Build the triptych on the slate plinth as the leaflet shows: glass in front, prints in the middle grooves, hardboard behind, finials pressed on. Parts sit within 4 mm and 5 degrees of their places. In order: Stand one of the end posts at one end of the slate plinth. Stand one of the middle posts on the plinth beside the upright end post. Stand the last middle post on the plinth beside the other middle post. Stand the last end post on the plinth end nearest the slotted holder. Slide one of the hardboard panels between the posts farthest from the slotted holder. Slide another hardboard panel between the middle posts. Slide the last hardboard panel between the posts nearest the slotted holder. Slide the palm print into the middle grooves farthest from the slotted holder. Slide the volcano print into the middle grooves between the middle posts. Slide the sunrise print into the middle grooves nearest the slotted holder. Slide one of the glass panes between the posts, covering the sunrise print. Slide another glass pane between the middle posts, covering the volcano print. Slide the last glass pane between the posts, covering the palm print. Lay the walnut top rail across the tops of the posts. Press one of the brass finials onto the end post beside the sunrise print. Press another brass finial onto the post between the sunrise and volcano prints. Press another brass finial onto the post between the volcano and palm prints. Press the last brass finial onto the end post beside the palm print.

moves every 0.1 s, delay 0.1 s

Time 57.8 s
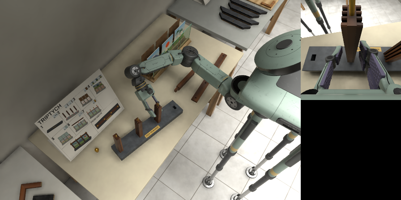C559 R509811421549564441424499436039e556791499

R487489514500501500500
R479482520500503500500e496487494
R477477526499507500506e499484497
R480475530499512500500
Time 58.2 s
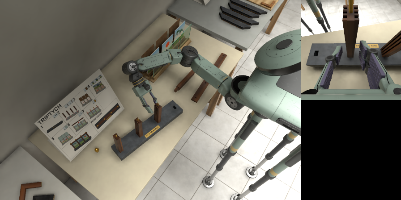C559 R504807426548564440422499437039e555789498

R493479533499516500500
R508484537498518500500
R523492536498518500500
R530497536498519500500
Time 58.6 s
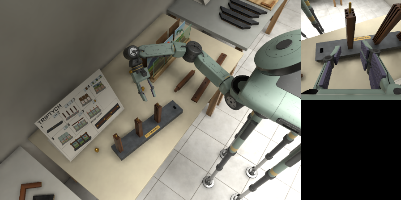C559 R501798439535563430411498454045e563785504

R535501535498519500500e566506537
R537504533497519500500e571508532
R537506531497518499500
R538507531498519499500
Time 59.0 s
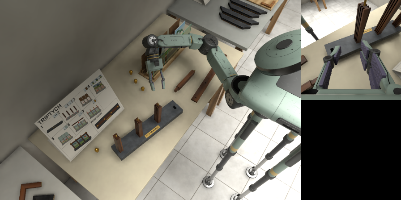C559 R514798453515561422402497479045e589788519

R537508530498519499500
R537510530498519500500
R537511530498518500500e571515500
R536512529498518500500e569514494
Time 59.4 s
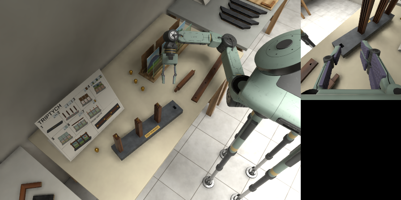C559 R529802465493558419400497507045e619794525

R536514530498518499500e569514489
R535516530498518499500e566517483
R534517530498518500500e563518478
R532519529498518500500e557518475
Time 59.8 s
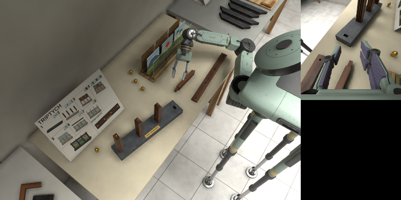C559 R544807478472556422406498533045e647800521

R529523529498518499500e551518473
R525526528498518499500e544518472
R518523524498515500500
R513519517499511500500
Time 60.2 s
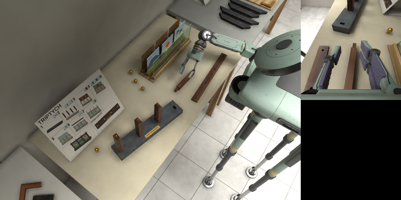C559 R556816489452554430417499556045e669808510

R506512510500506499500
hold
hold
R500500500500500500500
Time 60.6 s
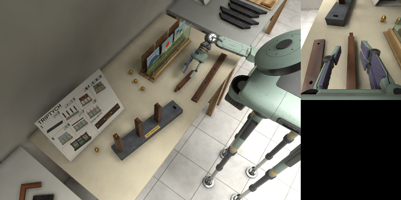C559 R559822494445553435424500565045e675812504

hold
R499502500
R499506499
R498513498
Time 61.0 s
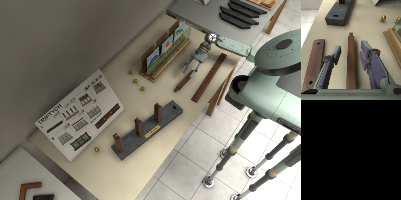C559 R559822494445553435424500565045e675812504

R497520496
R496522496
R496520496
R497516497501501500485
